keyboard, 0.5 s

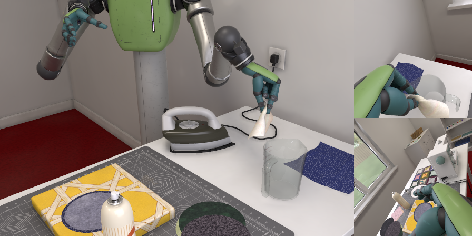R -285 210 1159, 71 35 -61, -67 7 -74, 96, tips 15 -12 123, 21 106 124, 4 106 125, -13 107 122, -28 104 102. L 232 406 939, -1 97 -26, -100 0 1, 0, tips 10 -40 125, 17 -50 125, 6 -46 63, -11 -44 55, -22 -42 51. Camera 661, -2 41 91, 100 4 0

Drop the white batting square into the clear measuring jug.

L> d44 f3 s9 i6 thumb 1 -2 0 index 0 1 -1
